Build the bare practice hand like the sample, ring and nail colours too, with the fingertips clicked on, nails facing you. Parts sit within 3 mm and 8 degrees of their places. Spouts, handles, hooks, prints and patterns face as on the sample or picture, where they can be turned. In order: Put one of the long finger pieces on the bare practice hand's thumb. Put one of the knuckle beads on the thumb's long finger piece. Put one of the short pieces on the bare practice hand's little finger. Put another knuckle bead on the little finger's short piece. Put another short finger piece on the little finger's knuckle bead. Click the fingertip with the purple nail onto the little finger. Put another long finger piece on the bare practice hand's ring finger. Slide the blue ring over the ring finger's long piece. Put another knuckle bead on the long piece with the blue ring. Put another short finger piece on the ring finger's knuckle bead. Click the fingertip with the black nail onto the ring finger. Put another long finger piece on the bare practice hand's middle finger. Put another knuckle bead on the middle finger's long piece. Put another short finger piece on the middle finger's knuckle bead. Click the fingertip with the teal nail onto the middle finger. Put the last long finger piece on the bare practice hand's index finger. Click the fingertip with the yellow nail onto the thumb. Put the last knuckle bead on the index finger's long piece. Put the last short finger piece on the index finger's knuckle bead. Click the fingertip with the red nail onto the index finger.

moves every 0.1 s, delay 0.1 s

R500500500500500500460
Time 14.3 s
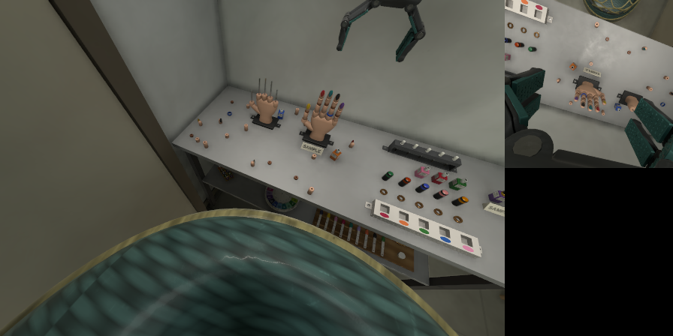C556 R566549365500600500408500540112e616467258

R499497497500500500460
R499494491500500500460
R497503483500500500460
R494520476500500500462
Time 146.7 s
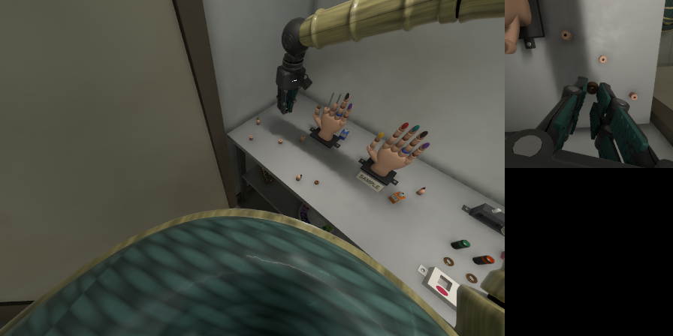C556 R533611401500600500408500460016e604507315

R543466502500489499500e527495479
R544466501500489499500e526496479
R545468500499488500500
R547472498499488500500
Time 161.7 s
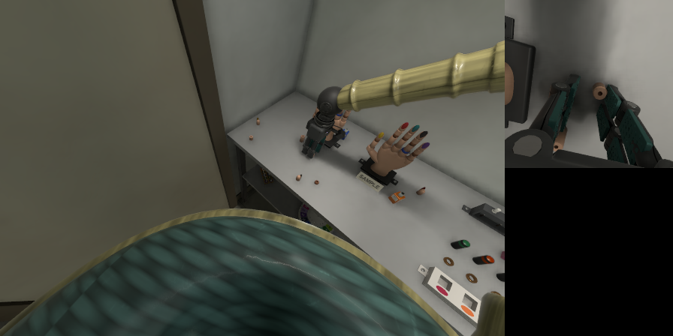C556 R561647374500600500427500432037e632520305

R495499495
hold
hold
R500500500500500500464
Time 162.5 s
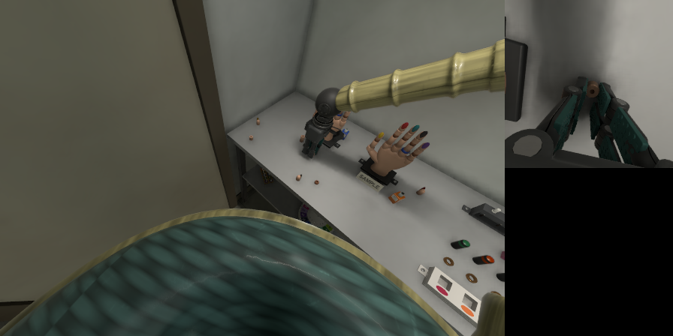C556 R560647373500600500427500432016e631519305

R499491500
R500481501e503493493
R501468503e504488489
R502458507e503483486
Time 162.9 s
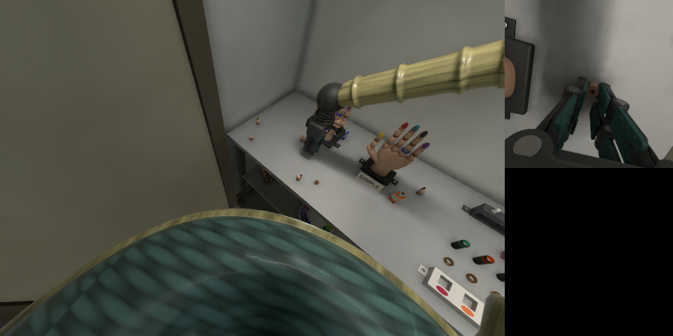C556 R560643373500600500427500432016e631517304

R502450511e500481486
R503447515e500483487
R506447519e499485489
R507449521e497487492
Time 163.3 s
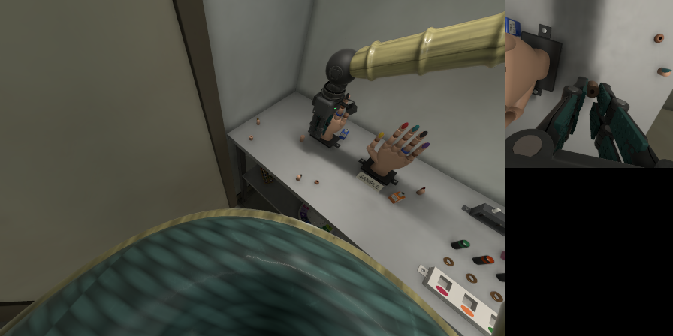C556 R561619378500600500427500432016e632510298

R508451524e495488495
R510452526e494490498
R514455529e493492500
R518460530e494496502
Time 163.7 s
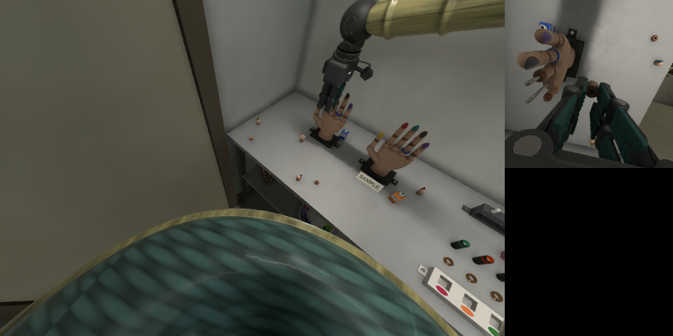C556 R566598389500600500427500432016e631505295

R523472529e497502504
R526485525e500506505
R519501515
R509510506
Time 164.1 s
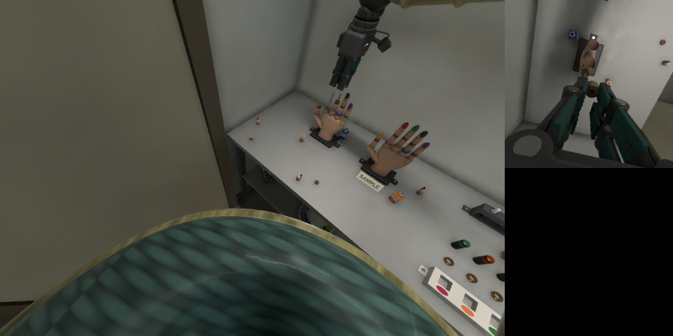C556 R575587400499600500427499432016e630505296

R502509501
hold
hold
hold
R500502500
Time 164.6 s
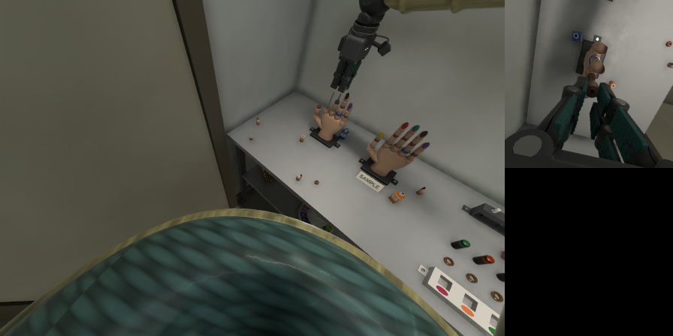C556 R577590401500600500427500432016e630506297

R500504499
R500505499
R500505500
R499506500
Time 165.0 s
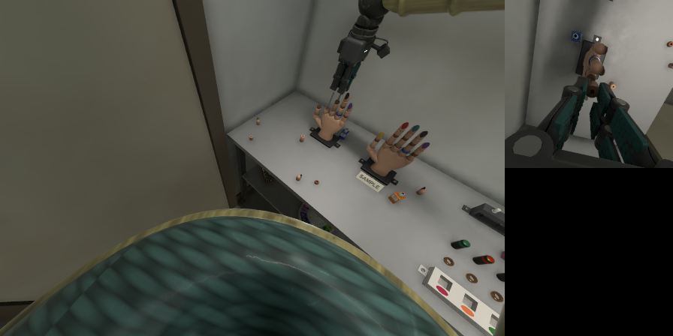C556 R577592401500600500427500432016e630506297

R499506500
hold
R500501500
hold
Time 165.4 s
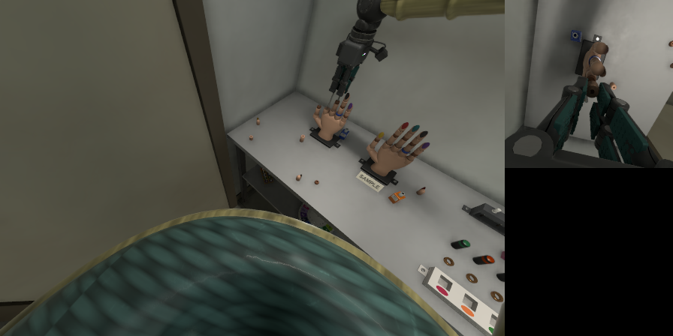C556 R577594401500600500427500432016e630507297

hold
R500507500
R500513500
R500514500e503508504
R499511500
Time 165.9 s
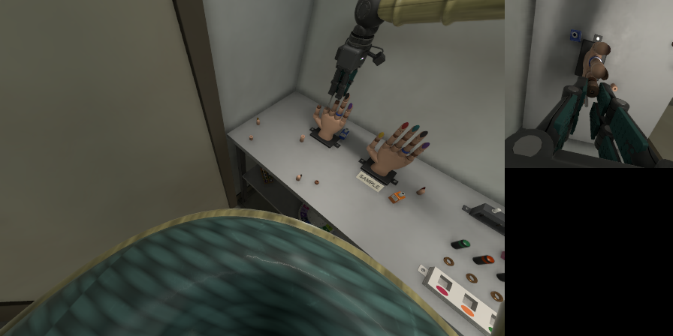C556 R577598401500600500427500432016e630508298

R499506499
hold
hold
R500500500500500500516
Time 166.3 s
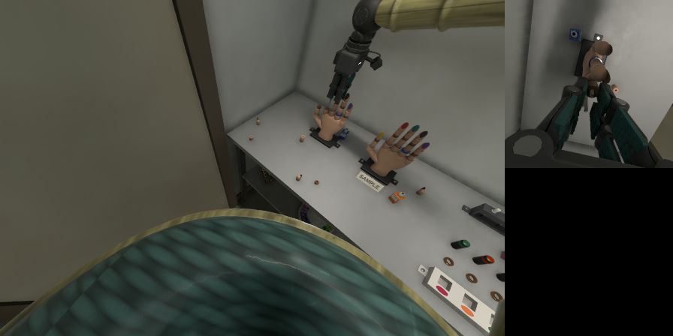C556 R577600401500600500427500432016e631510299

hold
hold
hold
R500498500
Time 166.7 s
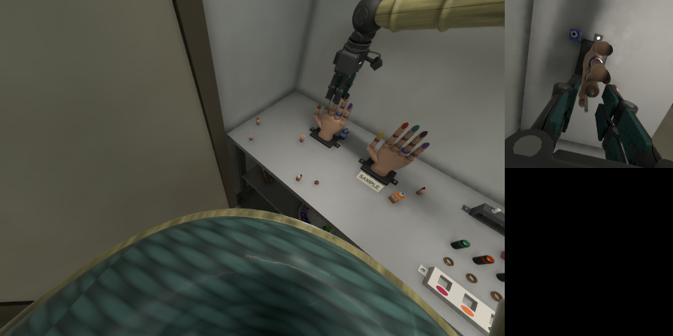C556 R577600401500600500427500432032e631510299

R500491500
R499482500
R498472499
R496467497500499500500e497488493
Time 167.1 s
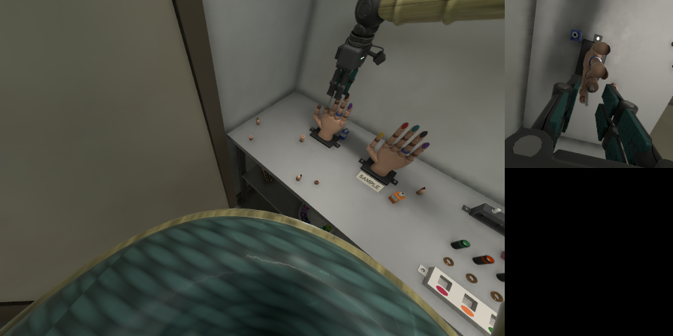C556 R576595401500600500427500432032e631508298

R491474492499495500500e499491493
R485485487499490500504e500494494
R482495484500485500500e503497495
R482501482500482500500e505500496
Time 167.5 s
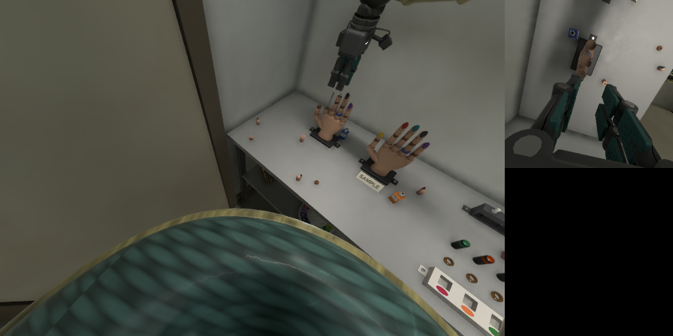C556 R572585397500600500434500425036e630504295

R484505482500481500500e505502497
R485508482500481500500e506504497
R485509482500481500500e507506498
R486510482500481500500
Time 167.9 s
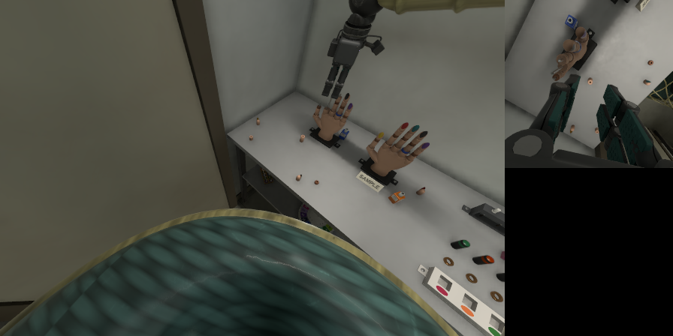C556 R565588389500600500458500409036e632504293

R488512482499481500500
R489513482499482500500
R489513482500482501500
R490513482500481501500e509510499
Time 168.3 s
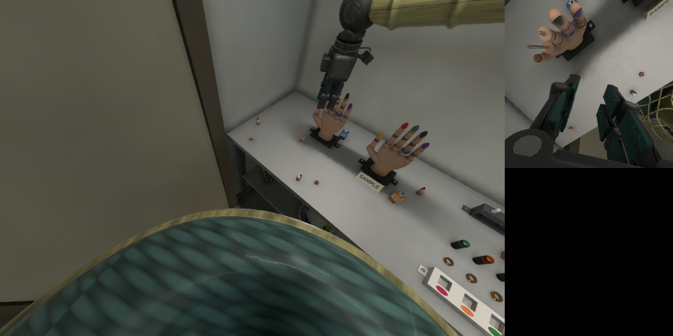C556 R560593381500600500485500401036e635507292

R491514482499481500500e509511500
R492515482499481500500e507510500
R491514482500481500500e507509499
R491514481500481500500e507509499
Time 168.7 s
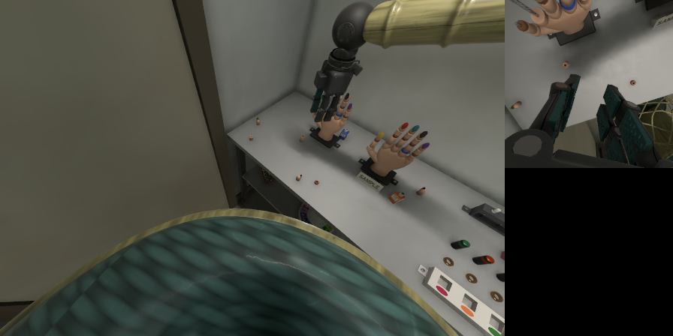C556 R556599373500600500514500401036e638511292

R492515481500482500500e507509499
R493515482500482500500e507509499
R494514481499481501500e507509499
R494514480499481501500e507510499
